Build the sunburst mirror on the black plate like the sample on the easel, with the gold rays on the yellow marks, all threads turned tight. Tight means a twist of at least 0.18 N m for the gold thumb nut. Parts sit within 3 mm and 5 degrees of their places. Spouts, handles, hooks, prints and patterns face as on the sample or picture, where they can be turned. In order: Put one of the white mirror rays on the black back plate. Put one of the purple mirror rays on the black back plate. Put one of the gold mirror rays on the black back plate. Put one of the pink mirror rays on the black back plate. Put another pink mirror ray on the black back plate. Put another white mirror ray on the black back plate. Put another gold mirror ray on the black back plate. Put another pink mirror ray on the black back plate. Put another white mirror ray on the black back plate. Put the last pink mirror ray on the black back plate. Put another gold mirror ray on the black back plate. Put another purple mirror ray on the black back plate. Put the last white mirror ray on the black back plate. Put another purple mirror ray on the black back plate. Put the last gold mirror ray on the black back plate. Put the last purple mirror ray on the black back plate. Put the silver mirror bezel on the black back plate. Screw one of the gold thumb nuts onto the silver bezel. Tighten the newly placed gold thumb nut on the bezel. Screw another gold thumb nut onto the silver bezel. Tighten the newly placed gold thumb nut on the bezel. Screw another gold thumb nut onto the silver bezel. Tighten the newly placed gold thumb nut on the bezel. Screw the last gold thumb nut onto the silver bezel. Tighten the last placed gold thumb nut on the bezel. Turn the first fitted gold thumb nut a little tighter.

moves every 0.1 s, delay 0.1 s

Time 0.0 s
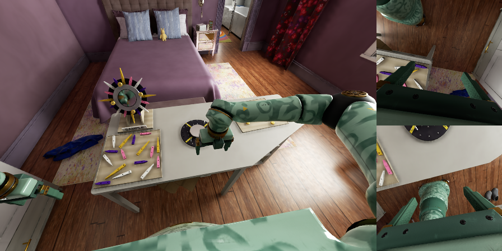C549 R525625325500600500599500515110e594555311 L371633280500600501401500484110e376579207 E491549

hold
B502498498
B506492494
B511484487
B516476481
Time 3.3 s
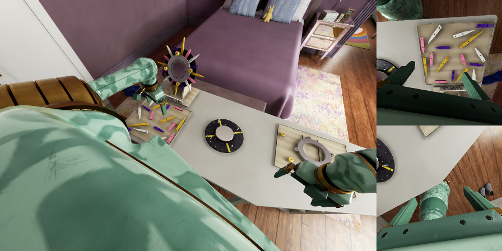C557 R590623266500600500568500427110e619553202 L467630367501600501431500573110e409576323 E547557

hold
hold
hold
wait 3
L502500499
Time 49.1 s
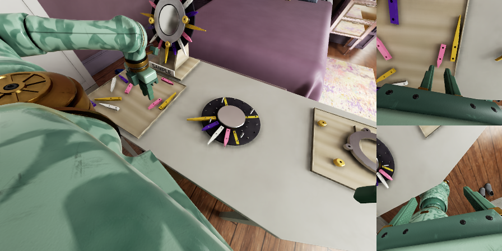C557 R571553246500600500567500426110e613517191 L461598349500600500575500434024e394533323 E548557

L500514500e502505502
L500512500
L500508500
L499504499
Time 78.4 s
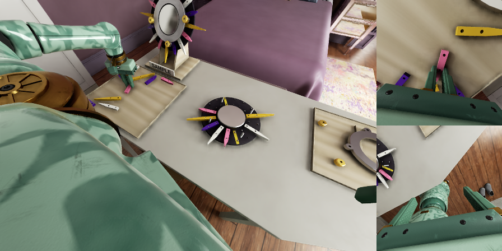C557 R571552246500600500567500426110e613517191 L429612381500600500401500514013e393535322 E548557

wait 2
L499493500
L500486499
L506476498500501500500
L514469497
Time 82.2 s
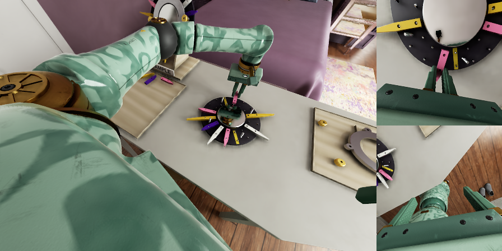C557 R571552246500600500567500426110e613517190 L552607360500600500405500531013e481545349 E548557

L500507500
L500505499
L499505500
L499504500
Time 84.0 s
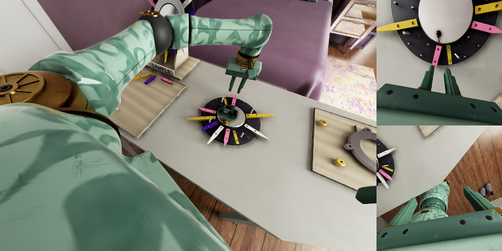C557 R571552246500600500567500426110e613517191 L546598363500600500405500532024e474541351 E548557

L450494524500501500500
L444498526
L442499527
L441500527
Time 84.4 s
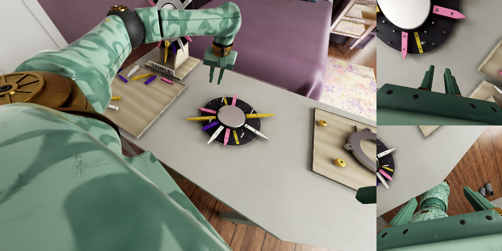C557 R571552246500600500567500426110e613517190 L522596374501600500406500533024e453540353 E548557

L441500527500501501500
L442499527
L442499527
L442499527500501500500
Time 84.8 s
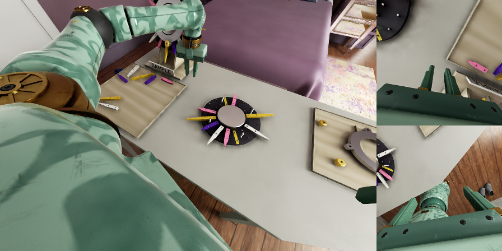C557 R571552246500600500567500426110e613517190 L497597386500600500406500534024e433539350 E548557

L442499528
L442500527
L442499527
L441500527500501501500
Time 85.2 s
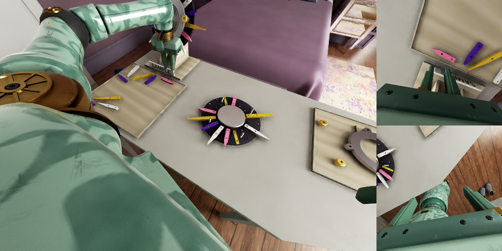C557 R571552246500600500567500426110e613517190 L471597398500600500406500535024e421538345 E548557

L442500527
L443502527
L443505527
L447509525501501500500
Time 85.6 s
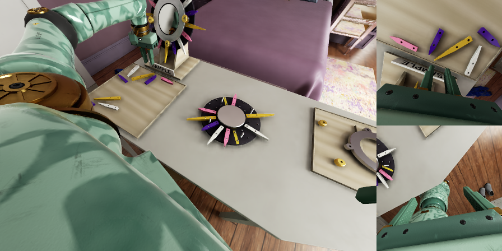C557 R571552246500600500567500426110e613517190 L446598410500600499407500536024e417538343 E548557

L455512521
L466511516
L479508510
L490504506
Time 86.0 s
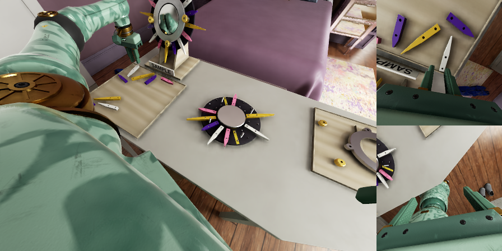C557 R571552246500600500567500426110e613517190 L430602417500600500407500537024e421540345 E548557

L497501502
hold
hold
hold
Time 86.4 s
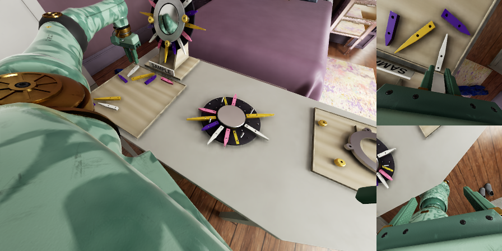C557 R571552246500600500567500426110e613517190 L429603417500600500407500537024e422541345 E548557

L497503494
L495507487500501500500
L494510484
L495513485
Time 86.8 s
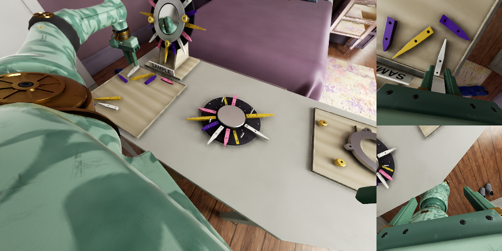C557 R571552246500600500567500426110e613517191 L427606413500600500407500537024e415540342 E548557

L496513489
L498511494
L499507498
L500504500
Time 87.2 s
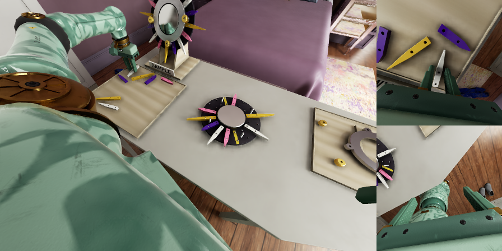C557 R571552246500600500567500426110e613517190 L426611410500600500407500537024e413540340 E548557

L500502500
hold
hold
L500499500500500500476
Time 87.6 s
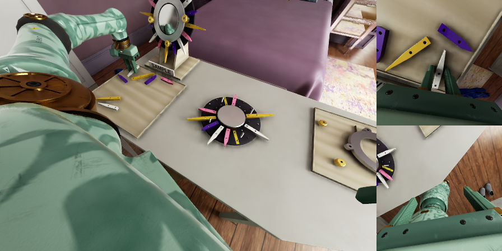C557 R571552246500600500567500426110e613517190 L426611410500600500407500537024e413540341 E548557

hold
hold
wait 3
L499494499
L500486499500501500500
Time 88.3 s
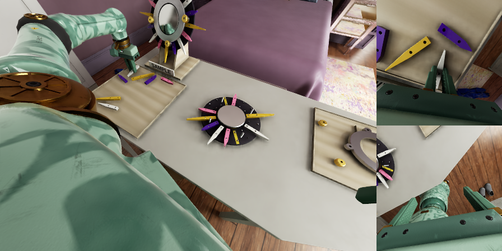C557 R571552246500600500567500426110e613517190 L427611410500600500407500537013e413540341 E548557

L505475496500504500500
L512469492500509500500
L524473485500517500500
L535481478499524500500
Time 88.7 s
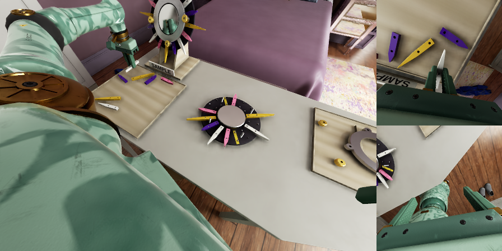C557 R571552246500600500567500426110e613517191 L430600408500600501412500547013e409536338 E548557

L544490472499527500500
L550497469499527500500
L552500467499527500500
L553500467499527499500
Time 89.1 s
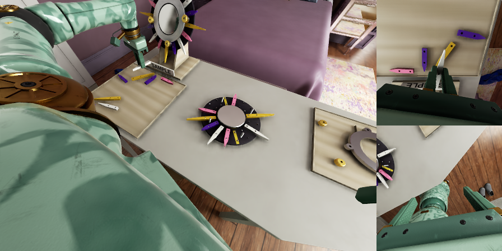C557 R571552246500600500567500426110e613517191 L450597396499600501437499577013e408536337 E548557

L553500467499527499500
L553501467499527499500e515504512
L553501467499527500500e520504513
L553499467499527500500
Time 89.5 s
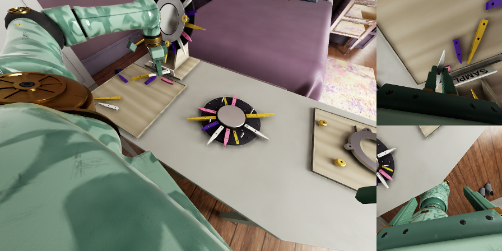C557 R571552246500600500567500426110e613517191 L473597382500600501473499596013e415537342 E548557

L552501466499527500500
L552500467499527499500
L552500467499527499500
L551501468500527499500
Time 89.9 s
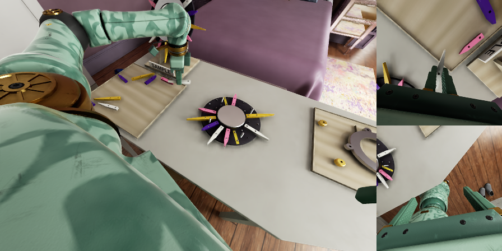C557 R571552246500600500567500426110e613517191 L496597367499600500514500599013e429541349 E548557

L549503469500527499500
L545505471500526500500
L536507477500524500500e534506505
L525508484500520499500
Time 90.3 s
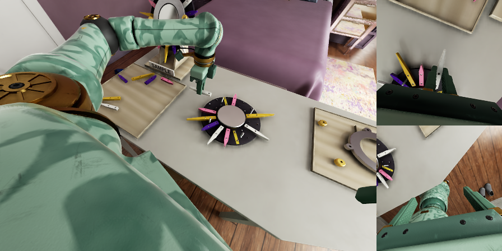C557 R571552246500600500567500426110e613517191 L517599354499600500552500585013e446545352 E548557

L514506491499513499500
L506504496500506500500
L501502499500502500500
hold
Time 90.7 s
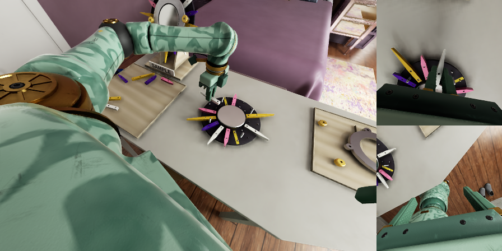C557 R571552246500600500567500426110e613517190 L522602351499600500566500575013e450546352 E548557

hold
hold
L500503499
L500507499500499499500
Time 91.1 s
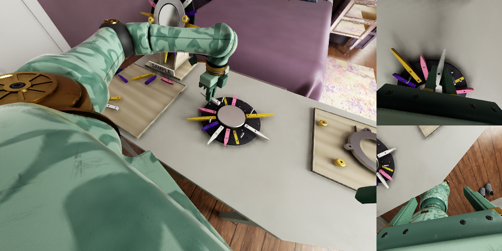C557 R571552246500600500567500426110e613517190 L522602351500600500566500575013e450547352 E548557

L500509499
L500510500
L500511500
L500510500
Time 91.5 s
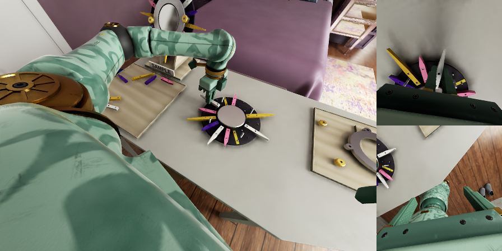C557 R571552246500600500567500426110e613517190 L523606351500600500565500576013e450549352 E548557

L499508499
L499506499
L500505500
L500503500
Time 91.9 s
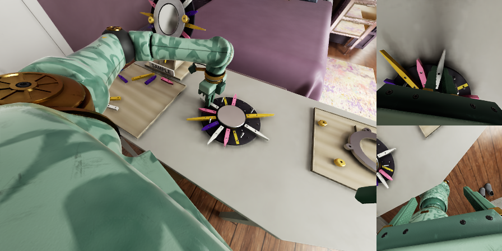C557 R571552246500600500567500426110e613517190 L522610351501600500565500576013e450551352 E548557

hold
L499501499
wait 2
L499501500500500501511
hold
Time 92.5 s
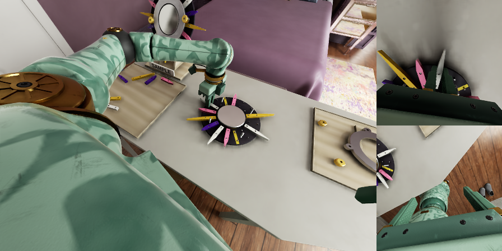C557 R571552246500600500567500426110e613517191 L523610351501600500565500576014e450551352 E548557

hold
L500500499
L500497499
L500491499
L498481501
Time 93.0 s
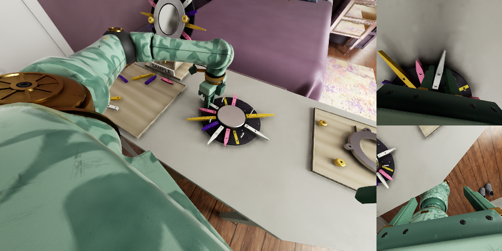C557 R571552246500600500567500426110e613517190 L523610351500600500565500576024e450550352 E548557

L496471503
L489471508500499500500
L480478516500498500500
L471487523500498500500
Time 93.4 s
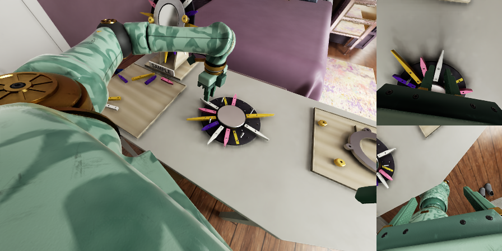C557 R571552246500600500567500426110e613517191 L519599354500600500564500577024e445545352 E548557

L463494530500498500500
L458498533500498500500
L456500534500497500500
L456502535500497500500
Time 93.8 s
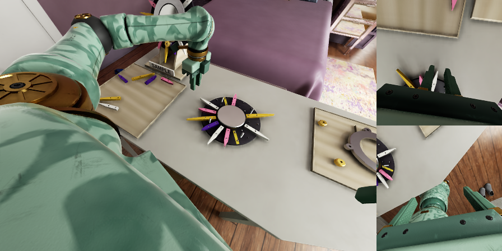C557 R571552246500600500567500426110e613517190 L503597367500600500562500579024e430542349 E548557

L457505535500498500500
L460508531501498500500
L465510526501498501500
L474509520500498501500
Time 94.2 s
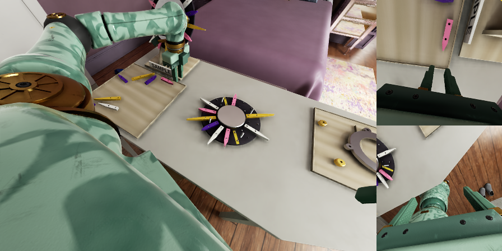C557 R571552246500600500567500426110e613517190 L485600381500600500559500581024e421541345 E548557

L484506513500498500500
L491503507
hold
hold
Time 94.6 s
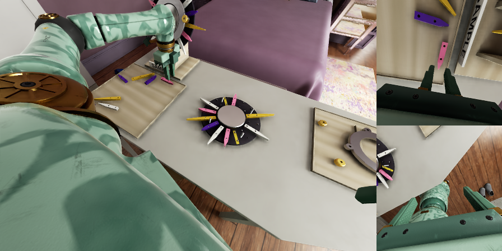C557 R571552246500600500567500426110e613517190 L478602386500600500557500582024e419541344 E548557

hold
hold
L498503501
L496507502
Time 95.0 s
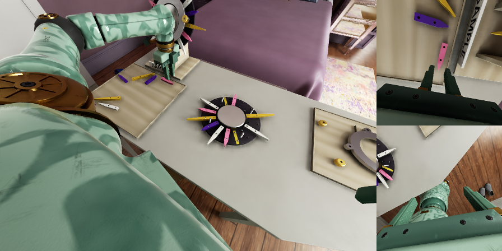C557 R571552246500600500567500426110e613517191 L478603387500600500557500582024e419541344 E548557

L496511503
L496513503
L497513502
L498511501
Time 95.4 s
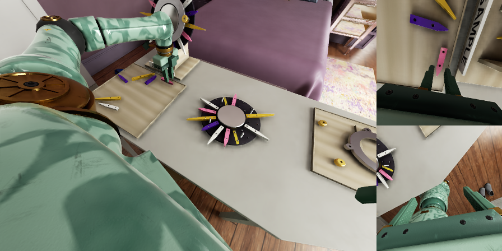C557 R571552246500600500567500426110e613517190 L476608388500600500557500582024e420542344 E548557

L499507499
L500504499
hold
hold
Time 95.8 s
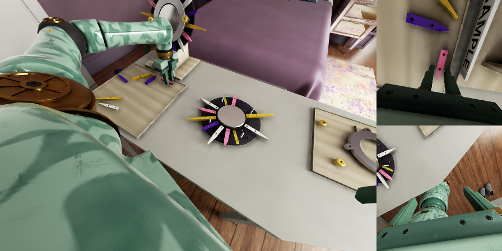C557 R571552246500600500567500426110e613517190 L476611388500600500557500582024e420543344 E548557

L500500500501500500476
hold
hold
hold
